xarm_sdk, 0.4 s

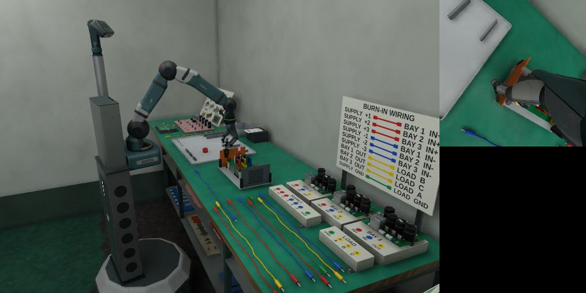R 472 -175 933, -57 19 -80, 76 -25 -60, 0, tips 69 51 108, 20 43 118, 5 35 74. Base. Camera -385 -1646 1527, 46 82 -33, 87 -50 -3
arm.set_servo_cartesian([472.1, -174.5, 933.0, -143.1, 0.0, 71.9])
arm.set_gripper_position(0)
arm.move_thumb(68.9, 51.2, 107.6)
arm.move_index(19.9, 43.1, 117.6)
arm.move_middle(5.5, 35.4, 74.3)
base.move(0.0, 0.0, 0.0)

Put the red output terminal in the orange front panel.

arm.set_servo_cartesian([478.9, -69.0, 931.9, -142.8, 0.0, 77.4])
arm.move_thumb(68.0, 51.1, 107.6)
arm.move_index(20.7, 43.0, 118.3)
